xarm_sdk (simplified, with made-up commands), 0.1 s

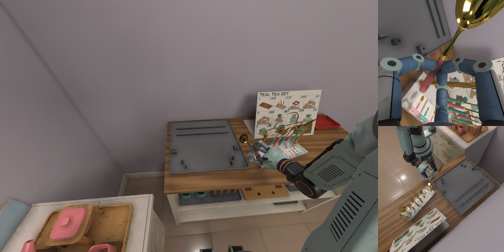R 430 -136 147, 87 25 -42, 46 -72 52, 6, tips 0 -16 133, 7 5 133, -6 5 133. Base. Head -3 44. Camera 54 205 673, 72 -4 -69, -6 -100 0
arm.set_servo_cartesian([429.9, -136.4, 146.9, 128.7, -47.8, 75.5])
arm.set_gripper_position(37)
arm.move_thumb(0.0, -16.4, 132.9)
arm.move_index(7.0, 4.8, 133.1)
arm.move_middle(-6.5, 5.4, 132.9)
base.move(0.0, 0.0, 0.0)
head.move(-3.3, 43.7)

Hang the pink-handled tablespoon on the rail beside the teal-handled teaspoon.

arm.set_servo_cartesian([429.5, -168.2, 147.2, 129.8, -61.0, 70.6])
arm.set_gripper_position(0)
arm.move_thumb(0.0, -12.9, 131.1)
arm.move_index(2.0, 1.5, 129.1)
arm.move_middle(-1.9, 1.6, 129.1)
